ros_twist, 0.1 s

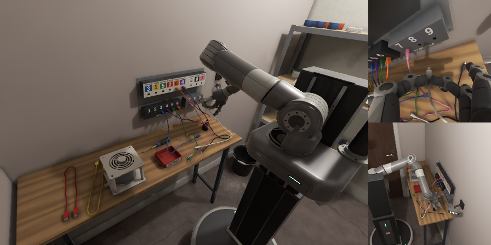R -132 -610 988, 34 -55 -76, -86 13 -49, 5, tips 0 -17 158, 30 94 176, 0 12 160, -30 96 176. Base. Camera 655 163 1562, -52 -66 -55, -81 58 7

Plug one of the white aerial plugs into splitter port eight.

twist: {linear: {x: 0.062, y: -0.084, z: 0.017}, angular: {x: -0.20, y: -0.35, z: 0.15}}
gripper: {position: 0.000}
thumb: {thumb_x: 0.000, thumb_y: 0.000, thumb_z: 0.000}
index: {index_x: 0.000, index_y: 0.000, index_z: 0.000}
middle: {middle_x: 0.000, middle_y: 0.000, middle_z: 0.000}
ring: {ring_x: 0.000, ring_y: 0.000, ring_z: 0.000}
cmd_vel: {linear: {x: 0.000, y: 0.000}, angular: {z: 0.00}}
